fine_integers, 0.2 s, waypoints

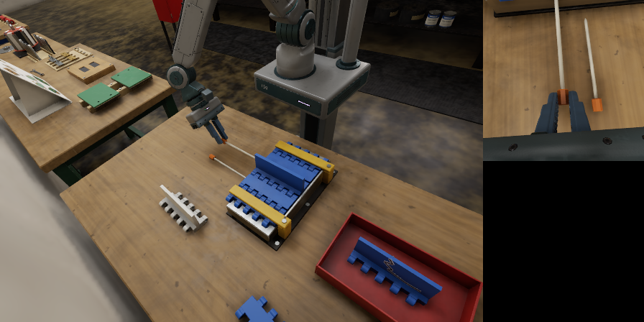R 505 56 56, -4 52 -86, 100 8 1, 13. Base. Camera 819 591 591, -39 -56 -73, -72 68 -14
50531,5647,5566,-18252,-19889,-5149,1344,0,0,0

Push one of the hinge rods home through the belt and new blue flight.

50464,6379,5555,-18253,-19896,-5153,0,0,0,2
